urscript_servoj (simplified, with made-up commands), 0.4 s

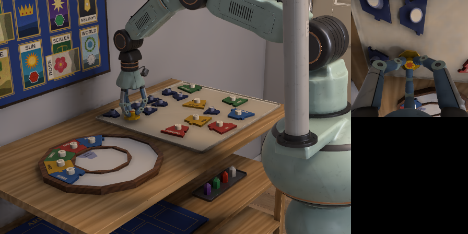R joints 2 64 59 0 52 -160, 647 -19 38, 0 0 -100, -93 38 0, 18, tips 0 -17 146, 15 8 145, -15 9 146. Torso joints 310. Base. Camera -551 1220 707, 58 -72 -37, -78 -63 -1
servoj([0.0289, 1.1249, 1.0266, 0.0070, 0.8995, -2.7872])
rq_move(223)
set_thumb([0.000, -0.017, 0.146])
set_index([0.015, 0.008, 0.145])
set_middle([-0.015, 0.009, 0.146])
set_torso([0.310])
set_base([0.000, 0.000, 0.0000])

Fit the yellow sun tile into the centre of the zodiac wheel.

servoj([-0.0520, 0.9836, 1.2154, -0.0028, 0.8521, -2.7006])
rq_move(249)
set_thumb([0.000, -0.005, 0.141])
set_index([0.000, 0.000, 0.138])
set_middle([0.000, 0.000, 0.138])
set_base([0.000, 0.000, 0.0001])
